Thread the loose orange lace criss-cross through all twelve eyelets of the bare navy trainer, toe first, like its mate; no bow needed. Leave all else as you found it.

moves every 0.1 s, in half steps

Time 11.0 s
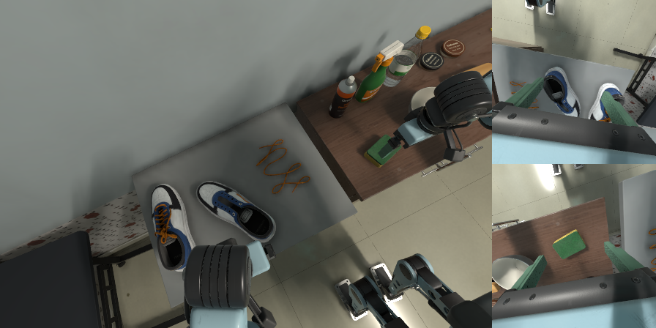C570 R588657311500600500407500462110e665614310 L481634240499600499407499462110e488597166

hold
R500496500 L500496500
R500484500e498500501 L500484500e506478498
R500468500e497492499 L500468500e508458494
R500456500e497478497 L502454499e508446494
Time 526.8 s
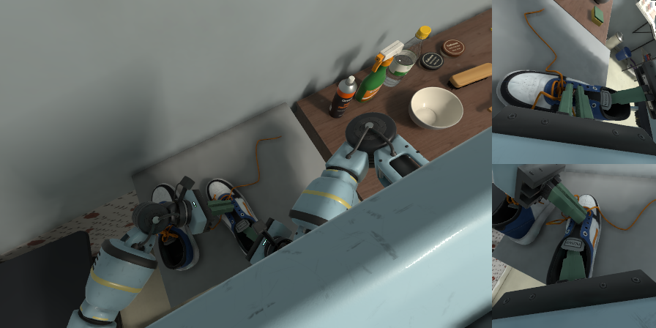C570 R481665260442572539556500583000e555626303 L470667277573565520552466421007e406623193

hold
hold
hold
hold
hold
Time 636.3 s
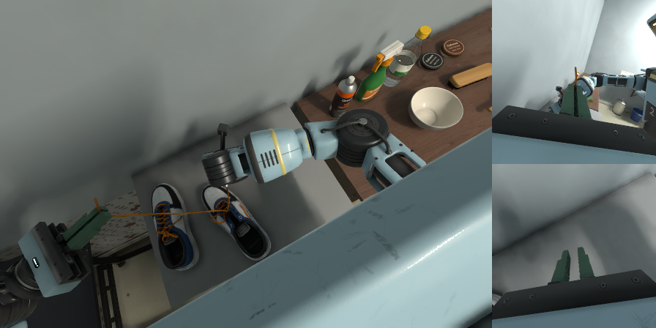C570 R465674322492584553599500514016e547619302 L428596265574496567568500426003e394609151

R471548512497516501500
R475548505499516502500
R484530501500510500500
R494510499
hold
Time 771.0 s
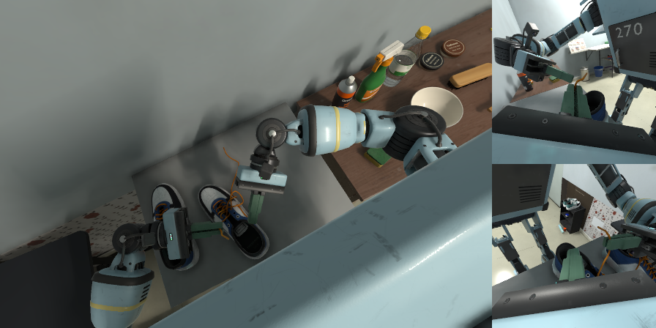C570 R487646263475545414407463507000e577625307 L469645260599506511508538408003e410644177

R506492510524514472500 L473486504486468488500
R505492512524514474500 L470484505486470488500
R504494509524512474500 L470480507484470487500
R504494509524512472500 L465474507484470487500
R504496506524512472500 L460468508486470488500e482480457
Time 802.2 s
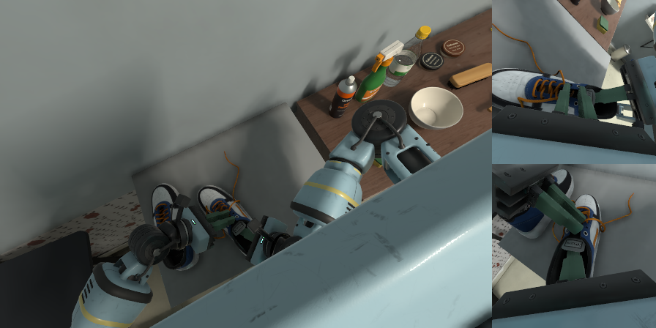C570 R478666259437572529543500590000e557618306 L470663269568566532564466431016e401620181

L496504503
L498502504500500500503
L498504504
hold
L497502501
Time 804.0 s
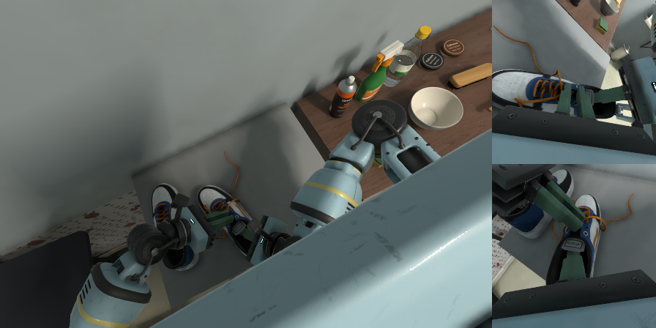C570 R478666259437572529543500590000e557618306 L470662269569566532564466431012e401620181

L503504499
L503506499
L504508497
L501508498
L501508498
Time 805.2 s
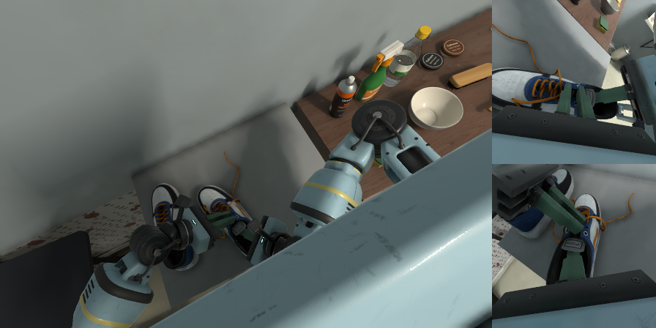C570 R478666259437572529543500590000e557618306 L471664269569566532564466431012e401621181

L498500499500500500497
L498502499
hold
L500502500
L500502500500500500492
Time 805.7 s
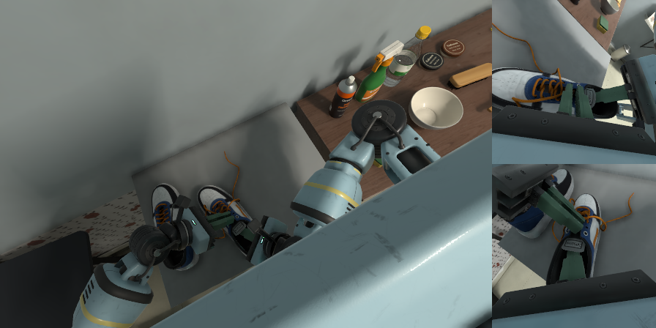C570 R478666259437572529543500590000e557618306 L470664268569565532564466431003e401621181

hold
hold
hold
hold
hold
hold
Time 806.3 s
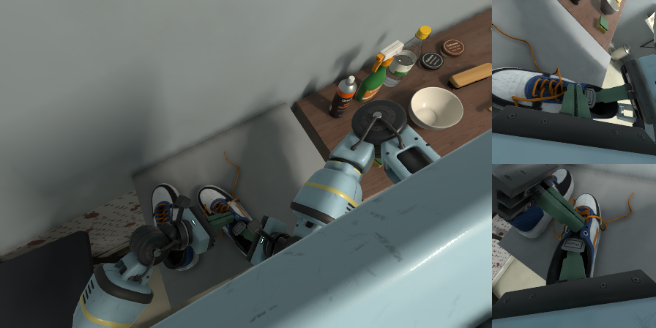C570 R478666259437572529543500590000e557618306 L470664268569565532564466431002e401621181

R501506498 L500498500504502497500
R505514496 L497496501509502491500
R505514496 L497492501512498486500
L495492502515492483500
L496490500517490480500
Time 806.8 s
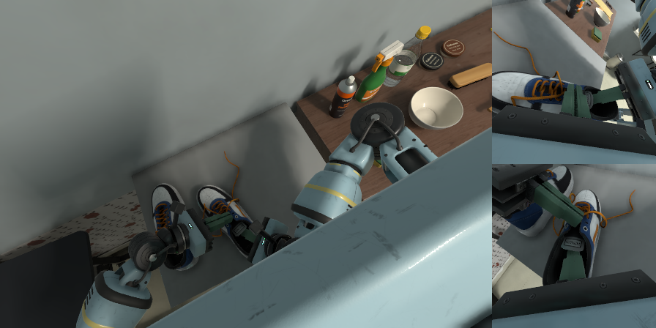C570 R479668258437572529543500590000e557620305 L470663268574554539562467429002e401625176

L496492500516492481500
L497494501511494488500
hold
hold
hold
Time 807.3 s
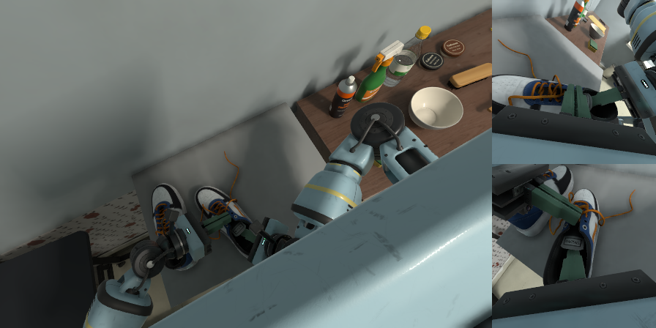C570 R479668258437572529543500590000e557620305 L470663268576546545562467429002e401630171

hold
hold
hold
L500500500
L502502501
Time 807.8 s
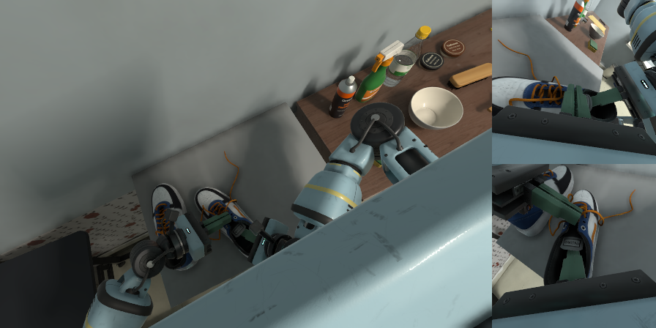C570 R479668258437572529543500590000e557620305 L470662269576546545562467429002e401630171

hold
L504502502
L505500503
L504500505
L503500504
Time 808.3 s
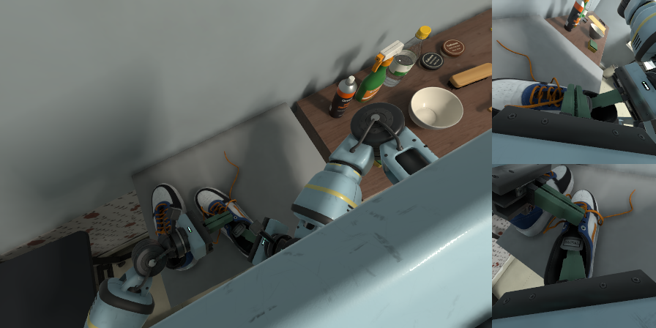C570 R479668258437572529543500590000e557620305 L471663269576546545562466429002e402630172

hold
hold
hold
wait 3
L499498502
L499494502501500498500
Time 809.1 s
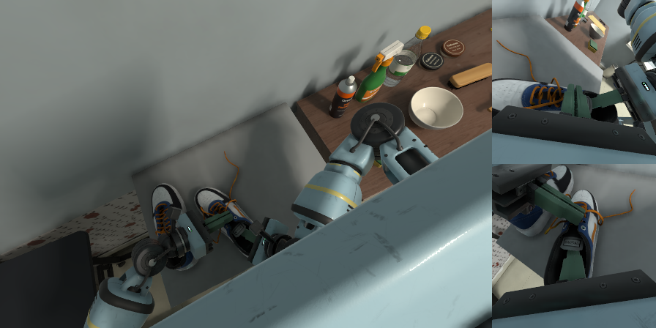C570 R479668258437572529543500590000e557620305 L470662269577546545562466429002e402630173

L500490504500500500500
L500490504498502504500
L502490505495504506500
L502492505494504508500
hold
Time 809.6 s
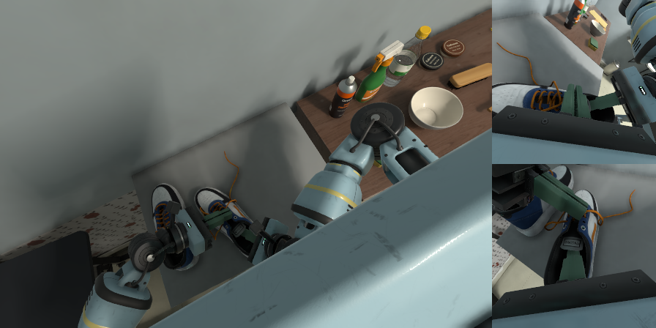C570 R479668258437572529543500590000e557620305 L471660271575550542562467429002e401627176

L500498500
hold
hold
R507492490
R514482482
R509468487
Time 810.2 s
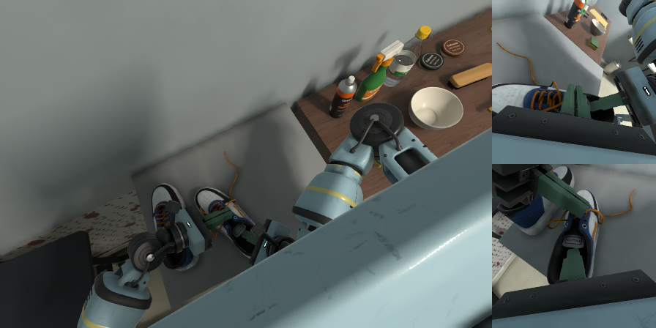C570 R480666256437572529543500590000e556620305 L471660271575551542562467429002e401627176

R499456497500500500516
R479440510e486456506
R470434518499504497500e481446506
R490454529495514493500e494462504
R521480533491522486500e512480506
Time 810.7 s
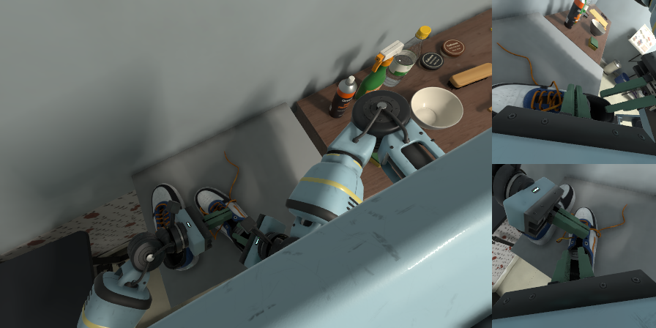C570 R477653259440574531546501589016e554610306 L470660271575551542562467429002e401627176

R542496542488526485500e526488507
R545498548488528485500
R539502547489526486500
R526502550491522486500
R505504561494516490500
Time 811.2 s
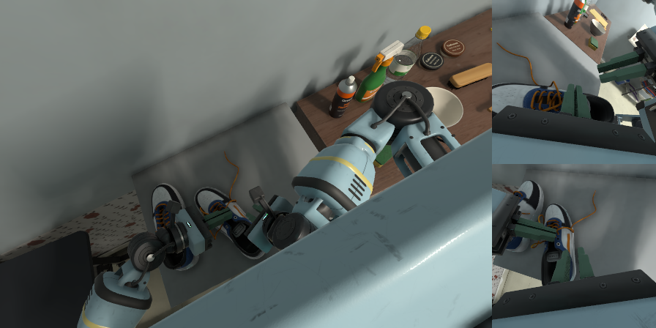C570 R487652271459584534566501576016e562608309 L471660271575551542562467429002e401627176

R484508575498510495500
R472514589499506497500e527494505
R467518598498506499500e525496504
R467520600498506499500e517502502
R468524594501506498500e506506501
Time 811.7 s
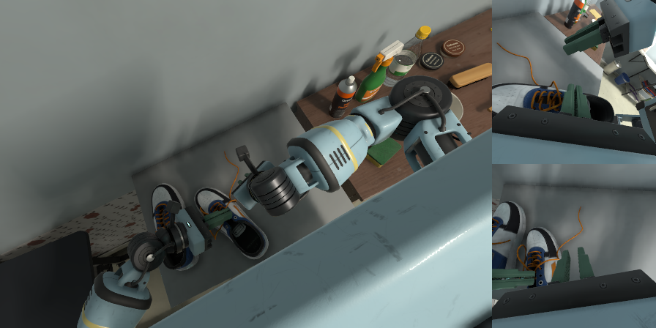C570 R480656295464587535571501570016e569607310 L471660271575551542562467429002e401627176

R472526580500506500500
R474526563500504500500
R476530551500504500500
R476534542
R476540537500502500500
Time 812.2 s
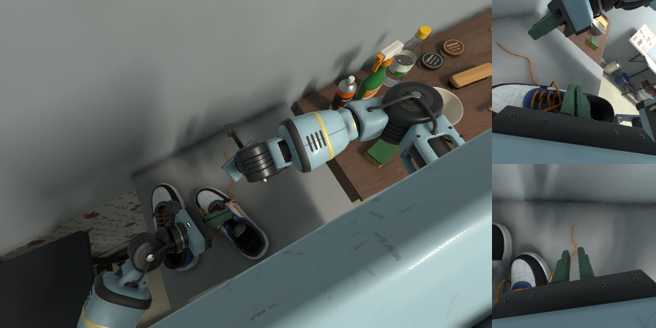C570 R473664311467587536574500567016e567611310 L471660271575551542562467429002e401627176

R476544533502504501500
R474548525502504501500
R474550520500504500500
R473554513500504500500e471522487
R476552508e472520488
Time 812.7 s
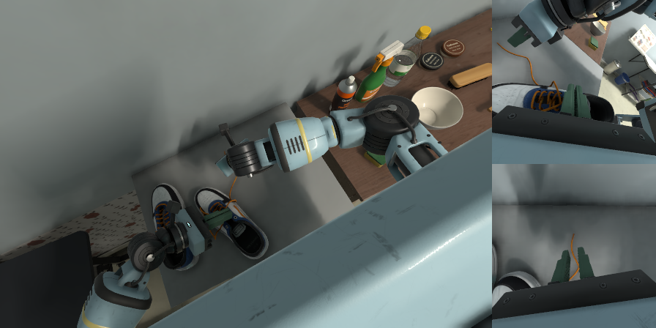C570 R467676318468587537576500565016e560617307 L471660271575551542562467429002e401627176

R486534502
hold
hold
hold
hold
hold
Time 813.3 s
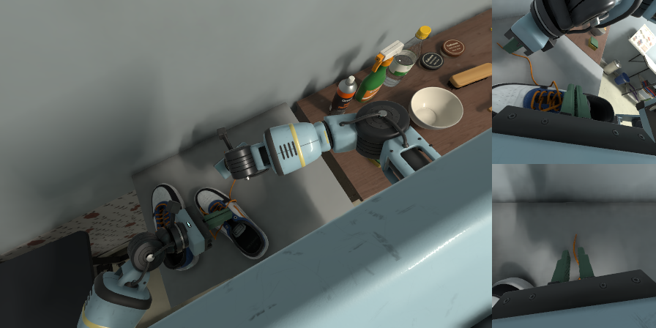C570 R464681318468587538577500564016e557619306 L471660271575551542562467429002e401627176

R496504503503502504500
R495508504508502506500
R495510504510502507500
R496510503510502507500
R496510503508502506500
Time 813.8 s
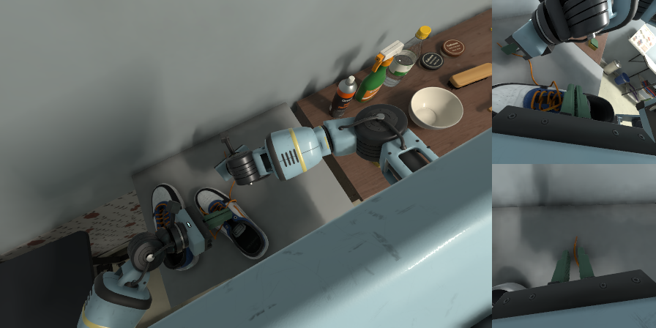C570 R463683319464583544578500563016e558621305 L471660271575551542562467429002e401627176

R497510501
R500508500
R500508500
R500510500
R500510500
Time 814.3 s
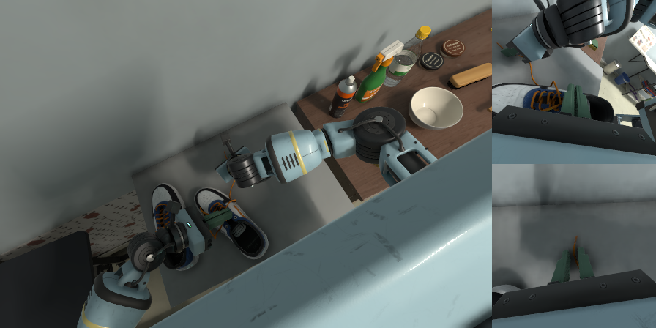C570 R463685319463581545578500563016e558623305 L471660271575551542562467429002e401627176

R500500500
hold
hold
hold
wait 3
R500498500500500500490
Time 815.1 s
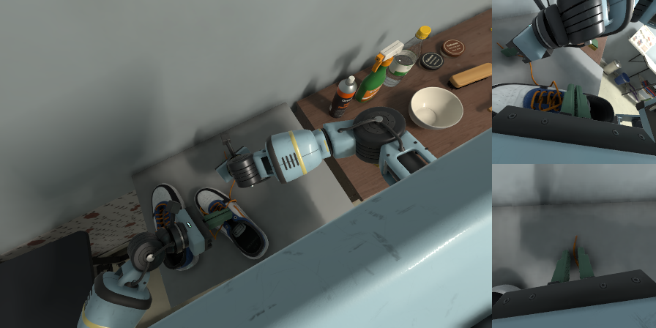C570 R463685319463581545578500563016e558623305 L471660271575551542562467429002e401627176

hold
hold
hold
hold
hold
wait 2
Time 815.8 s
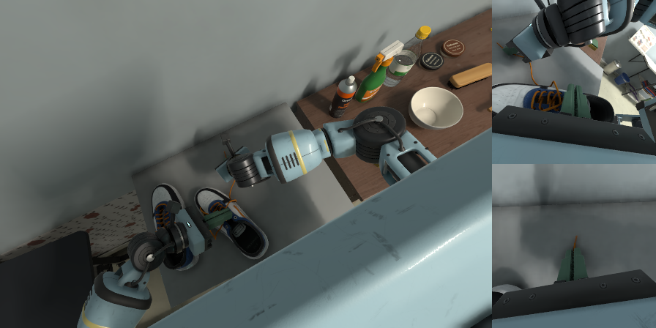C570 R463685319463581545578500563003e558623305 L471660271575551542562467429002e401627176

R503474504498494499500
R506448505497488496500 L500500500502498501500
R516434508497482496500 L498498504508490506500
R529434506497476496500 L498498508515480514500
R553428511496472498500 L497494510519474516500
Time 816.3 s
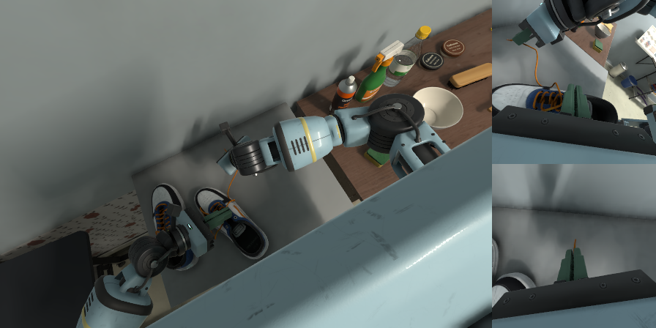C570 R467673321460583539569500572003e565615308 L470660272569552550569474432002e400625174

R571428512496468498500 L499488511520474515500
R575438512497468496500e593452512 L501486512520478515500
R568448508497470496500 L505484512518480514500
R563456503498468499500 L504482513516476513500e513542496
R563458501501466503500 L502478519514472512500e523564498
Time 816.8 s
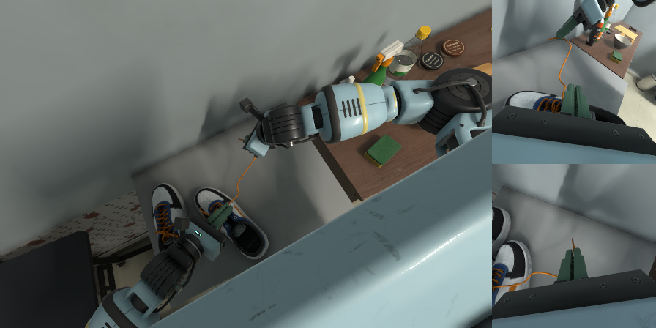C570 R483658323453584526548500587003e588605311 L471656274552549570582493443002e400625172

R562460498502464505500 L502470539510468507500
R562464494500464504500 L507462564504466505500
R555472490500464504500 L508460581499466502500
R544478489502464505500 L501460586498468499500
R532486485501462503500 L492462586497470501500e539496585
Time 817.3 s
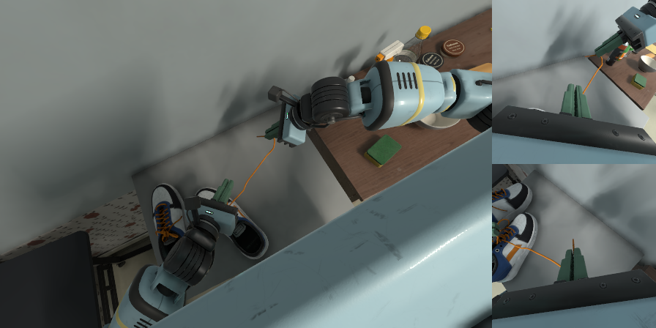C570 R500648321442581508514500599003e608602306 L472646291525548584596500471002e410636187

R522496480501464498500 L484466584495472502500e532472582
R513502480502464496500 L478468581493474501500e529460578
R510508480501464494500 L477470576490476502500
R510512480502464492500 L483474563493480501500
R510514480503464490500 L492474550497488501500
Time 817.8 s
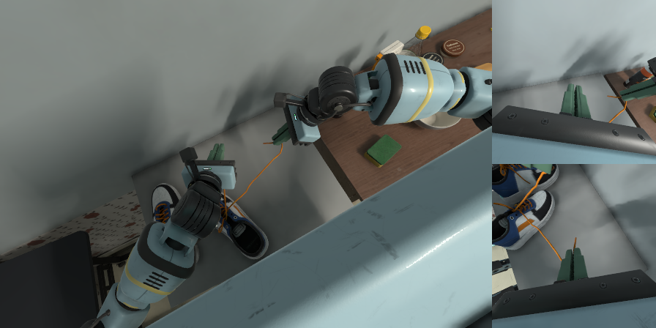C570 R504648316445583491484499599003e610602306 L468638311506553585600500493002e418628207

R510520480503464490500 L499484529
R509524482502464492500 L499492511
R511532483502464492500 L497500501500500500500
R510538485502466492500e478506507 L500500500
R505528489501476494500
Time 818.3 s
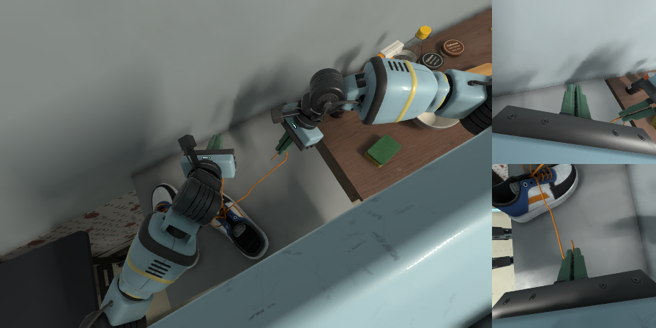C570 R507656311458587476449500586003e605604307 L467635316503553585600500496002e420626210

R502512496
hold
hold
hold
hold
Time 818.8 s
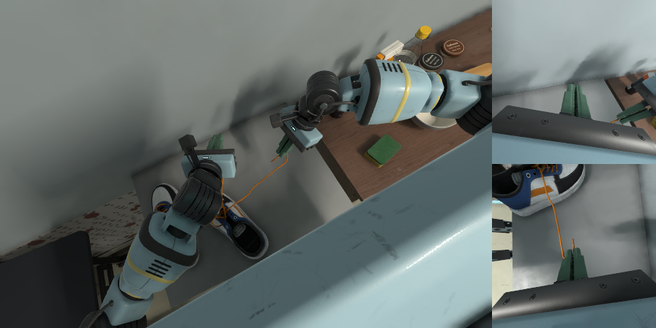C570 R507657310460588474446500584003e604604308 L467635316503553585600500496002e420626210

hold
hold
hold
hold
hold
